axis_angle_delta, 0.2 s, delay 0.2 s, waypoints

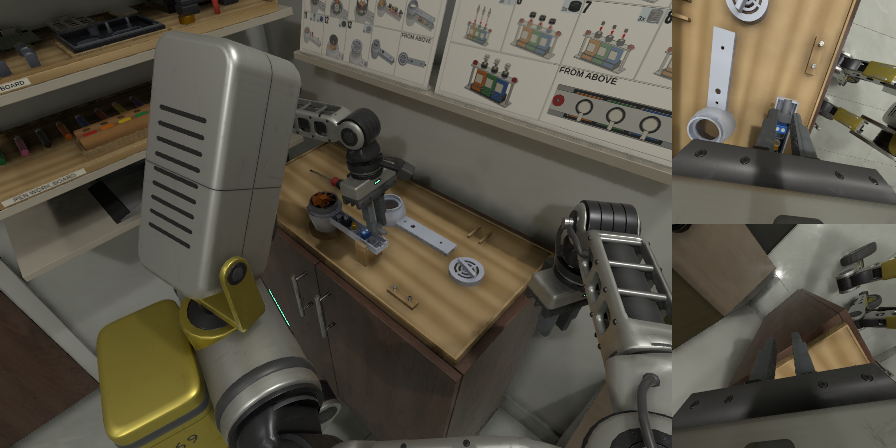R 481 -202 130, 0 0 -100, -97 23 0, 22. L 384 148 137, 5 -17 -98, -97 -25 0, 19. Base. Camera 54 -359 683, 32 68 -67, 87 -49 -9

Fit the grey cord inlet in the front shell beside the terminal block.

right position: 0.0 -0.1 0.0; rotation: -0.96 0.24 0.16 0.1
left position: -0.2 -0.7 -1.5; rotation: -0.21 0.14 -0.97 2.2; gripper: 1.4
